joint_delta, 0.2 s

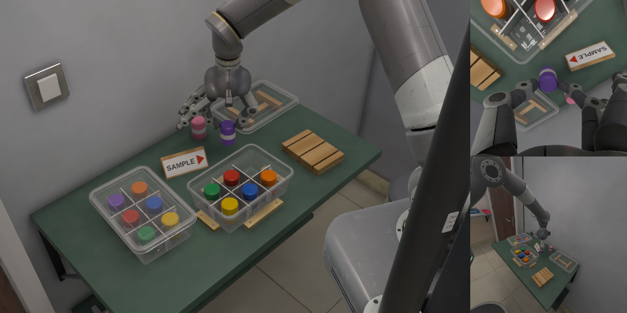R joints -10 39 16 94 -28 53 -55, 626 222 129, 6 2 -100, 29 96 4, 36, tips 0 -32 176, 30 118 162, 0 28 178, -30 116 164. Torso joints 849. Base. Camera -369 475 930, 72 -20 -67, -28 -96 -2

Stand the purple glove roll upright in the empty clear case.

R513435511566512501498486t500503499i500496503m500496499r500498501 B500500500
